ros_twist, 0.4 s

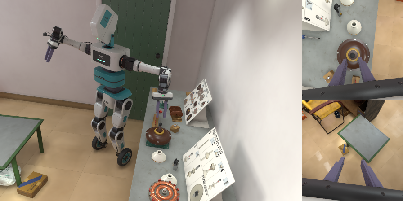R 425 -347 321, 39 -11 -91, -34 -94 -3, 56. L 294 728 198, 17 17 -97, 71 -70 0, 37. Base. Camera 1445 1337 1024, -75 -46 -48, -57 81 11

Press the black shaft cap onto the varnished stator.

right_twist: {linear: {x: 0.000, y: 0.000, z: 0.000}, angular: {x: 0.00, y: 0.00, z: 0.00}}
right_gripper: {position: 0.056}
left_twist: {linear: {x: -0.038, y: -0.037, z: 0.079}, angular: {x: 0.00, y: 0.00, z: 0.00}}
left_gripper: {position: 0.037}
cmd_vel: {linear: {x: 0.000, y: 0.000}, angular: {z: 0.000}}
